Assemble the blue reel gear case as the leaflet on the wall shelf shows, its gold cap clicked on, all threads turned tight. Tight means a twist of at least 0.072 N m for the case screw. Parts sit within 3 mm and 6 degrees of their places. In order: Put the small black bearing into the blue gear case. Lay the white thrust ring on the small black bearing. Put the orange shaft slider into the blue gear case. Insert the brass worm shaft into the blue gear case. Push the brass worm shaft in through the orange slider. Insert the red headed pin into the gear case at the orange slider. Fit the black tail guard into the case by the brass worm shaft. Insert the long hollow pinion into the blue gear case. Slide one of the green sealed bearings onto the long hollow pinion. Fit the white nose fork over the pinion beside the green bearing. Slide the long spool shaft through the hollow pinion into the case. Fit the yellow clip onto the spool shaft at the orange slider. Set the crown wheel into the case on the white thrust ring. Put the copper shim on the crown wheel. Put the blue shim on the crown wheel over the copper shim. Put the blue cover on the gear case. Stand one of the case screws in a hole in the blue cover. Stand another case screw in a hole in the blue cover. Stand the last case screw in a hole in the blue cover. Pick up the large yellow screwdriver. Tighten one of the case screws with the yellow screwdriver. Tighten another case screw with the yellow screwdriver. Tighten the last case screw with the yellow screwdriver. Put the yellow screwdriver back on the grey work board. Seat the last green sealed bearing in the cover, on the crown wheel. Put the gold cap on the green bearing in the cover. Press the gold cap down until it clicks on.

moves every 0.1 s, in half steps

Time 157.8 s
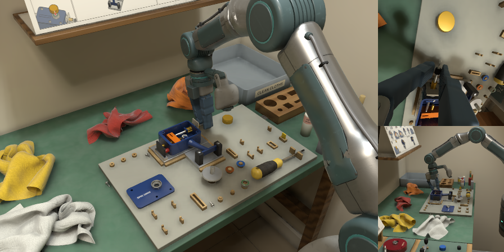C537 R513664462513597482555477420015e540554398

R514498507
R510498507
R505498503
hold
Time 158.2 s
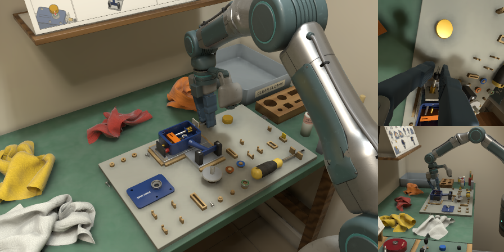C537 R515663464513597482555477420015e541555399

hold
R501496498500500500494
hold
hold
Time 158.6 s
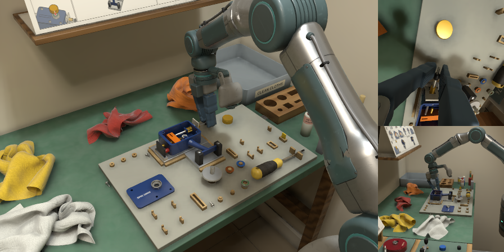C537 R516663464513597482555477420012e541555399

hold
hold
hold
R498498496
R496498495
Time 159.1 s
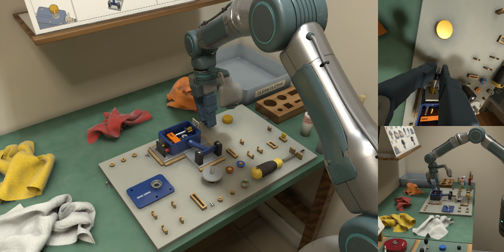C537 R516663464513597482555477420011e541555399

R494498494
R494496494
R494496494
R494496494
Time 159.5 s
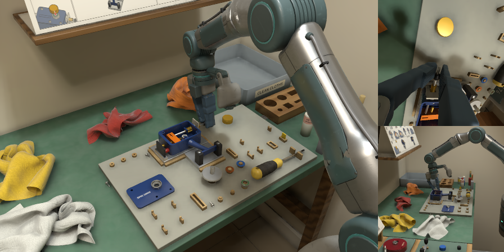C537 R515663463513597482555477420011e541555399

R495498492
R495496492
R496496495
R496498495
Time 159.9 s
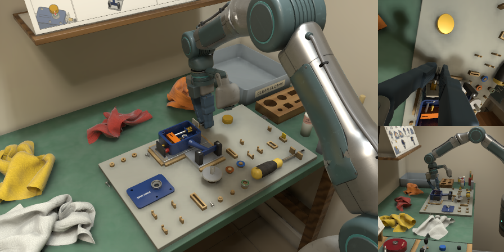C537 R513663462513597482555477420011e540554398

R498498496
R496498495
hold
R496498495
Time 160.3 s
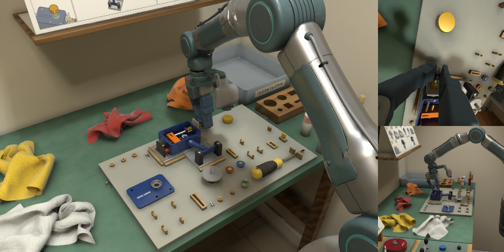C537 R513663462513597482555477420011e540554398

hold
R496498495
R499498497
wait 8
R501498498
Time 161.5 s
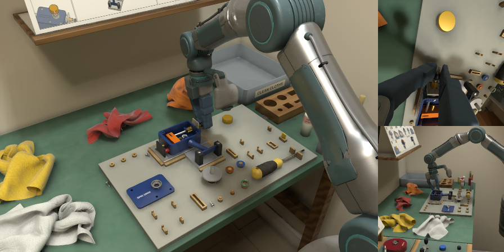C537 R513663462513597482555477420011e540554398

hold
hold
hold
R501498498500500500505
